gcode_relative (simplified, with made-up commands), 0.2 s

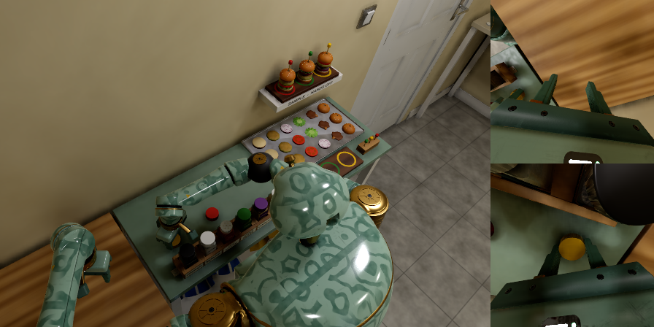R 433 142 18, 0 0 -100, -50 87 0, 45. L 396 399 156, 0 0 -100, 59 81 0, 56. Base. Camera -86 384 1144, 44 -44 -78, -62 -78 9

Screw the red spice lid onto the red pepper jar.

T1 G91 G1 X-2.8 Y-12.8 Z16.5 A0.0 B-0.1 C6.8 S36.0
T2 G91 G1 X2.3 Y-17.2 Z-1.4 A0.5 B0.1 C7.6 S55.7
